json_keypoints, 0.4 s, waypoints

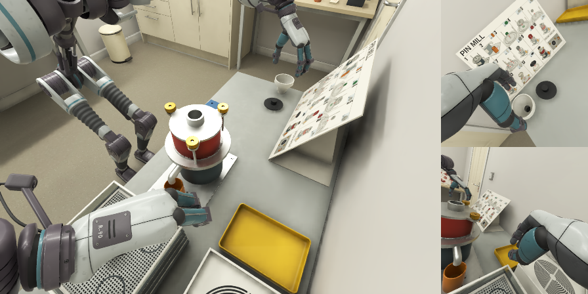R 857 -357 180, 15 46 -87, 69 58 43, 15, tips 21 40 153, 30 76 154, 6 75 154. L 830 345 124, 0 0 -100, -94 33 0, 96, tips 21 0 153, 34 -116 155, 9 -116 155. Base. Camera 978 -442 540, -31 55 -77, 86 50 1
{"right": {"points": [838.7, -412.4, 285.0, 844.7, -367.3, 172.6, 868.8, -347.1, 187.4], "thumb": [21.4, 40.3, 153.4], "index": [29.7, 75.6, 154.2], "middle": [6.0, 75.3, 154.1]}, "left": {"points": [830.0, 344.8, 244.2, 775.4, 364.1, 124.2, 884.9, 325.3, 124.3], "thumb": [21.5, 0.4, 153.0], "index": [33.8, -116.1, 154.6], "middle": [8.8, -116.2, 154.8]}, "base": [0.0, 0.0, 0.000]}

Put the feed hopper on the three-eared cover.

{"right": {"points": [838.7, -412.4, 285.0, 844.7, -367.3, 172.6, 868.8, -347.0, 187.4], "thumb": [21.6, 40.3, 153.4], "index": [29.7, 75.5, 153.9], "middle": [6.0, 75.6, 154.4]}, "left": {"points": [835.1, 344.3, 192.2, 780.4, 363.1, 72.1, 890.3, 325.3, 72.3], "thumb": [21.5, -1.2, 153.1], "index": [33.8, -115.1, 154.6], "middle": [8.7, -116.4, 154.8]}}
